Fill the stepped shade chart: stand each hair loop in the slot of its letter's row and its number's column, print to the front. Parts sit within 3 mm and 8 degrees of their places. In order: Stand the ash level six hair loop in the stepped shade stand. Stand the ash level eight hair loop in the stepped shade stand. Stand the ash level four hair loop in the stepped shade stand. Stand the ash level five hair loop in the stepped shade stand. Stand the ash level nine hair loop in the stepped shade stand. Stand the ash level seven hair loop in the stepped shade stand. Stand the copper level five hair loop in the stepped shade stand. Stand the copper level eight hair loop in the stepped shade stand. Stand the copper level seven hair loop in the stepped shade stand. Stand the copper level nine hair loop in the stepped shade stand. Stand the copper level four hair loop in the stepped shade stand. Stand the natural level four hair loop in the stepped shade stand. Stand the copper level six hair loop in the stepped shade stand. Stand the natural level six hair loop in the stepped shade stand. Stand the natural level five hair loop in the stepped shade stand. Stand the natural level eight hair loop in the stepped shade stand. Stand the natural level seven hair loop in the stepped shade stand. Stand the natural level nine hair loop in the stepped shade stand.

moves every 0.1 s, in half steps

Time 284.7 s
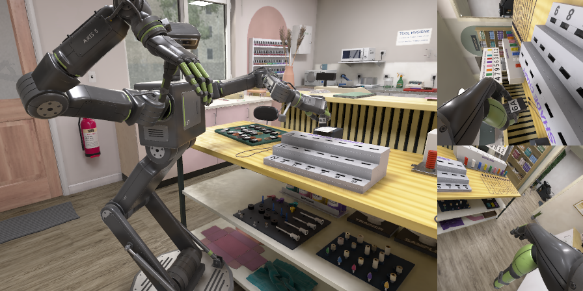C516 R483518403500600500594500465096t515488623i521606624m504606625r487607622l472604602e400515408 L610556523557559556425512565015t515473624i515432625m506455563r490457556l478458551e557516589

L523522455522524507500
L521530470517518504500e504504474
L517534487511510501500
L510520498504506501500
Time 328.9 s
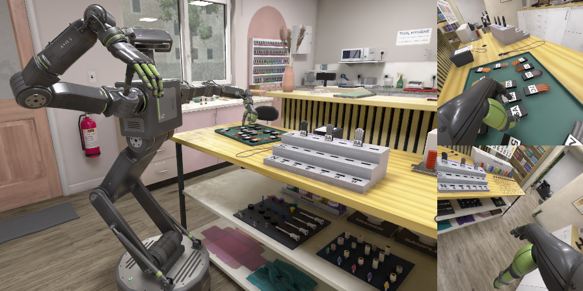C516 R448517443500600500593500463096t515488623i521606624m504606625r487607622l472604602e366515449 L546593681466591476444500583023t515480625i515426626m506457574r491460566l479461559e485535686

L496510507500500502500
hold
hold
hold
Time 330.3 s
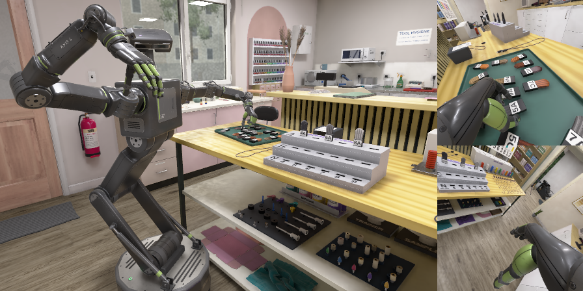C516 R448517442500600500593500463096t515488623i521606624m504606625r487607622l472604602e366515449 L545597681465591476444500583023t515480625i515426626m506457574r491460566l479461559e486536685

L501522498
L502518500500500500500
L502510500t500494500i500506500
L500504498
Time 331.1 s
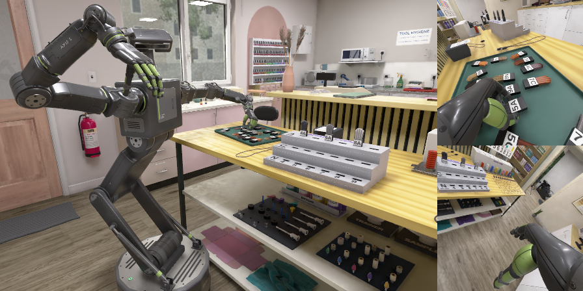C516 R448517442500600500593500463096t515488623i521606624m504606625r487607622l472604602e366515449 L546601681465590476444500583016t516475625i515431626m506457574r491460566l479461559e488538684

Lt500488497i501512497l501500497
Lm500500497
Lt500488497i501511497m500500497r499500497l501499498
L501496498m500500497l501500498
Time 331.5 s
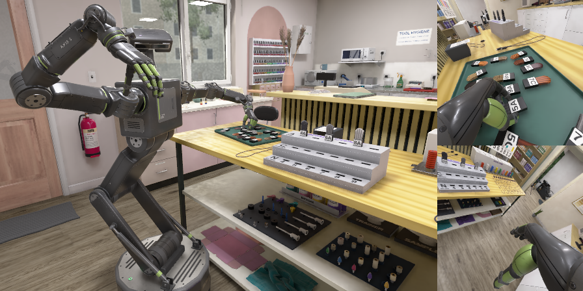C516 R448517442500600500593500463096t515488623i521606624m504606625r487607622l472604602e366515449 L546601681465590476444500583015t516474624i515433625m507457570r490460562l479461556e488538684

L503480495t500490498i501510498m500500497r500500497l500500498
L507462488501500498500t500494499i501506499m500500497r500500497l500500498
L525452469505498497500t500495499i501505499m500500497r500499498
L540450448507496494500m500499498l500499499
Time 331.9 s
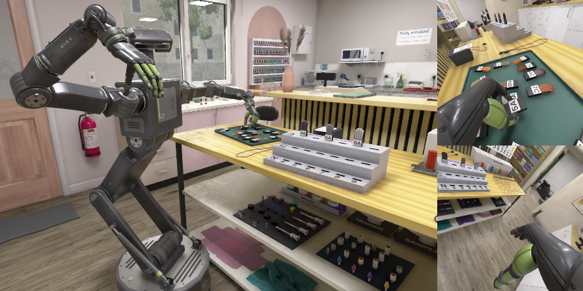C516 R448517443500600500593500463096t515488623i521606624m504606625r487607622l472604602e366515449 L548595678466591478443499582015t515474624i515432626m507456566r490460559l479460554e486536685

L549456425508496492500m500499500
L550464413510498489500r500499500
L550468405512498489500
L548470405513496486500
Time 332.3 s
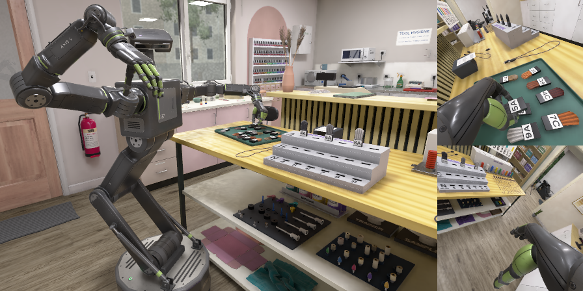C516 R448517442500600500593500463096t515488623i521606624m504606625r487607622l472604602e366515449 L561586658475596485441497581016t515474624i515432625m507456566r490458559l479460553e487535685

L547472403512498484500
L545472402512498484500
L543472402514498484500
L543472402514498484500
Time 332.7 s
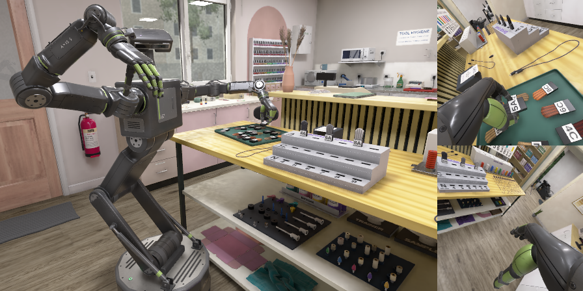C516 R448517442500600500593500463096t515488623i521606624m504606625r487607622l472604602e366515449 L571581640485599494440495580016t515474624i515432625m507456566r490458559l479460553e493536681

L541472403516498481500e544494470
L539472401517498479500e545490466
L539470401517498479500e547492459
L537472402517498479500e552494452
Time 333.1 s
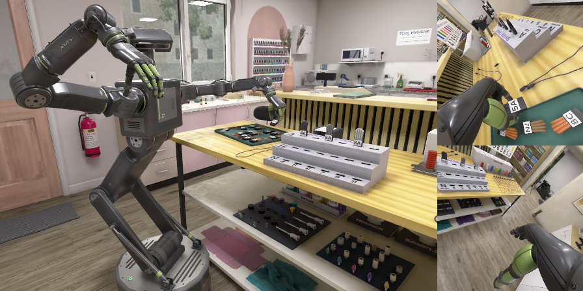C516 R448517442500600500593500463096t515488623i521606624m504606625r487607622l472604602e366515449 L581575618499600507438494578016t515474624i515432625m507456566r490458559l479460553e504534673

L535472402517498477500e552490445
L534472400519500477500e552486437
L534470400518500475500
L532470401520498474500
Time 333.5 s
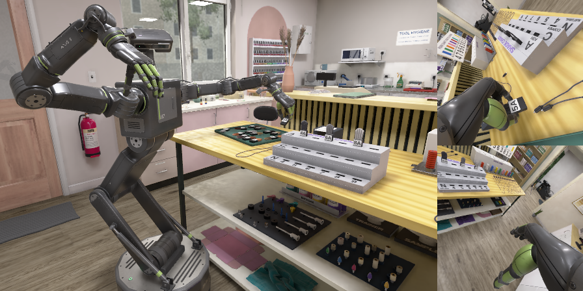C516 R448517442500600500593500463096t515488623i521606624m504606625r487607622l472604602e366515449 L590569597516597521436494577016t515474624i515432625m507456566r490458559l479460553e516532659

L530470401520498474500i501506499l500500501
L532470401520500472500t501493499i501508499
L530470401520500472500t501492498i501509498m500500499r500499499l500499499
L528472402520500472500t501490498i501510497m500500498r500499498e530476399
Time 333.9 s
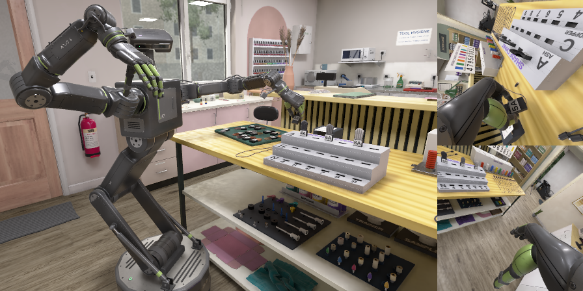C516 R448517442500600500593500463096t515488623i521606624m504606625r487607622l472604602e366515449 L598562575534587535434495575015t515474624i515433626m507456566r490458559l478459554e525528639

L528472400521500470500t501489498i502511497l500499498
L528474400521500470500t501488497i502511497m500500498r499499498
L525478398519500470500l500500499
L523480399519500470500i501511497
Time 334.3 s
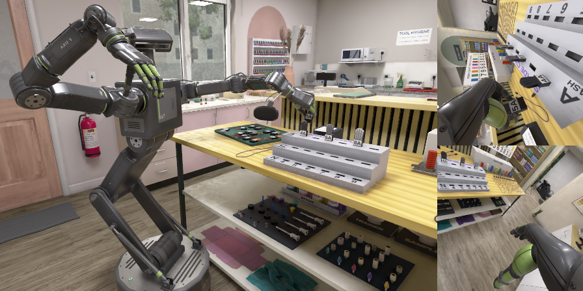C516 R448518442500600500593500463096t515488623i521606624m504606625r487607622l472604602e366515449 L606556550553569550433498574015t515474624i516433625m507455563r490457556l478458552e529524614

L517488398521500470500r500500499
L509500400520500472500
L489526418518500473500e475518401
L475550444516500475500
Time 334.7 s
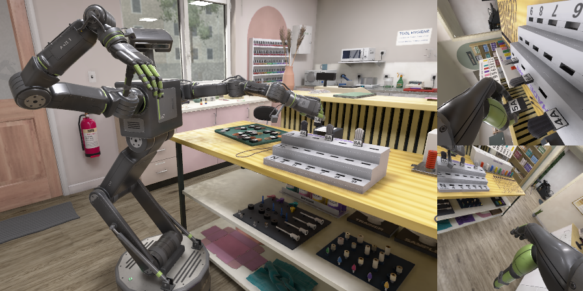C516 R448518441500600500593500463096t515488623i521606624m504606625r487607622l472604602e365515449 L606558529565548559433500574015t515474624i515433625m507456563r490457556l478458551e525526589

L479556474511502485500t500490498i501510498m500499499
L490546494504502493500t500494499i500506499
L497528503t500495499i500505499m500500501r500500501l501500501
Lm500501503r500501502
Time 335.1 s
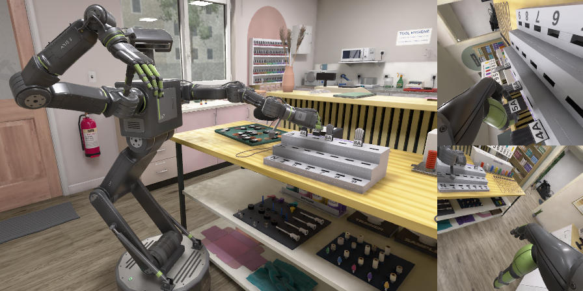C516 R448517442500600500593500463096t515488623i521606624m504606625r487607622l472604602e366514449 L604566527568543560433501574016t515474624i515432626m507455563r490457556l478458551e523532585

L499498502500500500500i501506499r500501503l501501502
Lm500501503
hold
hold
L500498506
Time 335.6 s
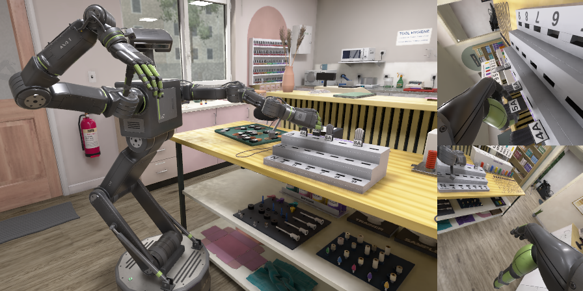C516 R448517442500600500593500463096t515488623i521606624m504606625r487607622l472604602e365515449 L604566527568543560433501575015t515474624i515432626m507456567r490458559l479459553e523532585

L498498509
hold
hold
hold
L499500502
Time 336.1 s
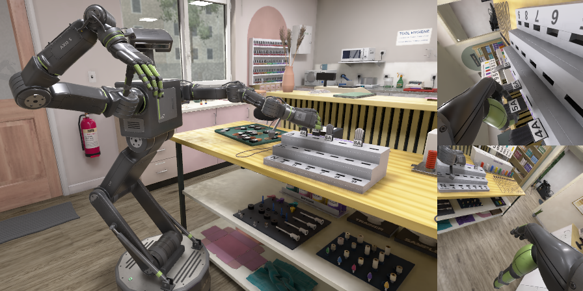C516 R448518442500600500593500463096t515488623i521606624m504606625r487607622l472604602e365515449 L604566528568543560433501574015t515474624i515432626m507456567r490458559l479459553e524532585

L496504501
L496508501500500498500
L496510501
L499510502
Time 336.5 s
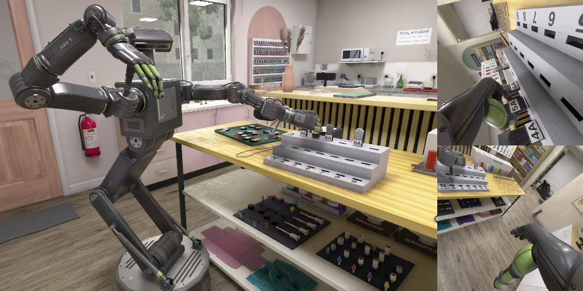C516 R448518442500600500593500463096t515488623i521606624m504606625r487607622l472604602e365515449 L604568527568542560433502574015t515474624i515432626m507456567r490458559l479459553e524533585

L499508502
L499508504
L499510504
L499510504
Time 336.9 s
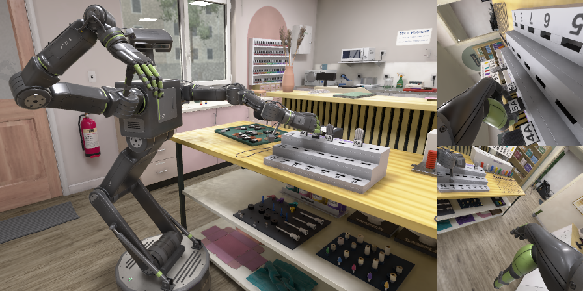C516 R448518442500600500593500463096t515488623i521606624m504606625r487607622l472604602e365515449 L604570527568542560433502574015t515474624i515432626m507456567r490458559l479459553e524534585

L499508502
L499506502
L499502502
hold
